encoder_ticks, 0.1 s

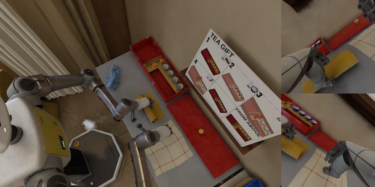R joints 45 58 -66 125 26 -75 80, 595 -206 108, 0 0 -100, 100 1 0, 20, tips 16 33 134, 25 69 136, 6 69 135, -12 69 131. L joints 41 22 -69 103 2 -86 81, 607 -6 36, 12 0 -99, -99 0 -12, 43, tips 13 -19 134, 25 -77 136, 7 -78 136, -11 -78 131. Torso joints 760. Base. Camera 448 -347 1169, 14 37 -92, 88 -48 -6
2562,2708,1292,3465,2346,1190,2959,20,16,33,134,25,69,136,6,69,135,-12,69,131,2516,2297,1268,3220,2071,1073,2968,43,13,-19,134,25,-77,136,7,-78,136,-11,-78,131,760,0,0,2048

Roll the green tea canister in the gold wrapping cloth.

2561,2708,1292,3465,2346,1190,2959,20,16,32,134,25,69,135,7,69,136,-11,68,132,2539,2286,1309,3208,2185,1044,2925,27,15,-37,131,24,-69,134,6,-74,135,-11,-76,130,760,0,0,2048
